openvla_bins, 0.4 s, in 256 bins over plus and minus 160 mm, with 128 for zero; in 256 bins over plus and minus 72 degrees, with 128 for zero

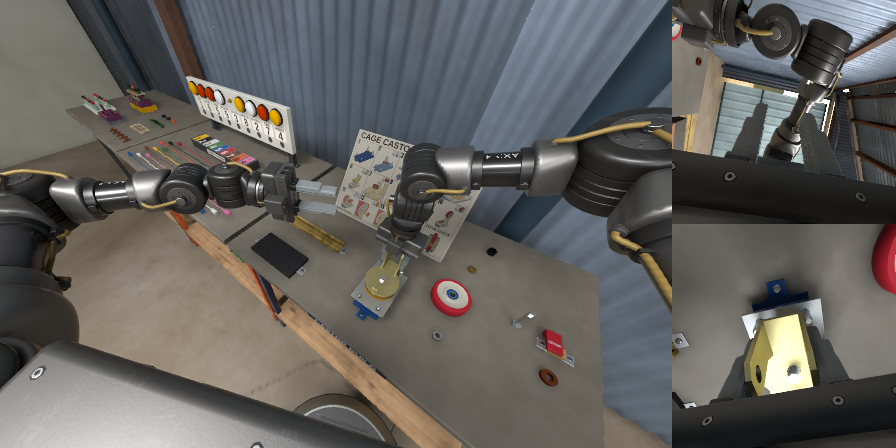R 157 100 609, 0 70 72, 79 44 -43, 44. L -10 -44 421, 97 17 -16, 0 -69 -72, 34. Base. Camera 595, 0 -70 -72

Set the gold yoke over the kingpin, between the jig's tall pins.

127 132 133 128 128 128 79 128 128 128 128 128 128 78 128 128 128
